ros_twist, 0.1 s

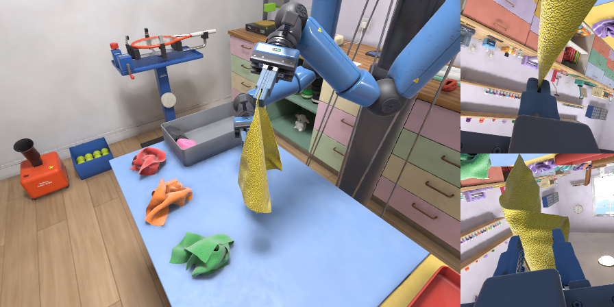R 467 -67 157, 47 87 -14, -88 47 -1, 35. L 537 34 375, 75 44 -50, -56 82 -12, 2. Base. Camera 850 402 607, -42 -66 -62, -83 56 -3

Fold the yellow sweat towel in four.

right_twist: {linear: {x: 0.000, y: 0.000, z: 0.000}, angular: {x: 0.00, y: 0.00, z: 0.00}}
right_gripper: {position: 0.035}
left_twist: {linear: {x: 0.010, y: -0.004, z: 0.001}, angular: {x: 0.44, y: 0.16, z: -0.15}}
left_gripper: {position: 0.000}
cmd_vel: {linear: {x: 0.000, y: 0.000}, angular: {z: 0.00}}
